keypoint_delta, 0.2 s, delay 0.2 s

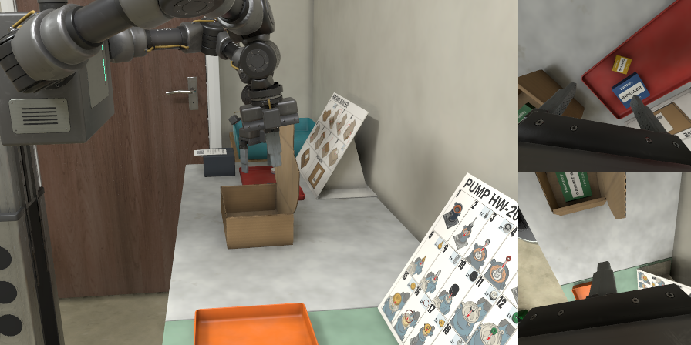R 30 284 1047, 14 99 2, 98 -14 12, 0. L -10 431 1532, 0 100 -1, 70 0 71, 98. Base. Camera 536, 0 28 96, 100 2 0

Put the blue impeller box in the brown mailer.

R500500500 L539516525447500526553500475 B500500500
